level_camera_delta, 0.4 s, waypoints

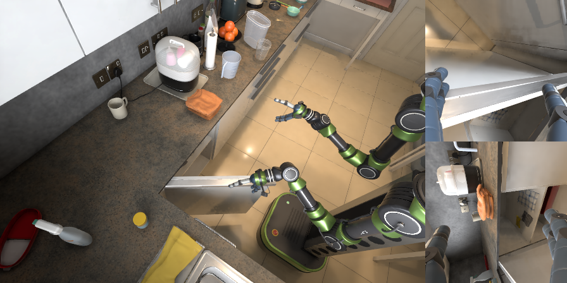R 442 881 793, -87 36 34, 35 93 -11, 126, tips 0 -75 145, 12 74 147, -12 74 147. L 235 987 372, -50 86 -6, -86 -51 -9, 126, tips 0 75 145, 12 -74 147, -12 -74 147. Base. Camera 1903, 7 84 54, 100 -9 0

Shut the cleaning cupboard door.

R500500499500500500499t500500500i500499500m500499501 L479499581500520501500t500500500i500500500m500501500 B500500500
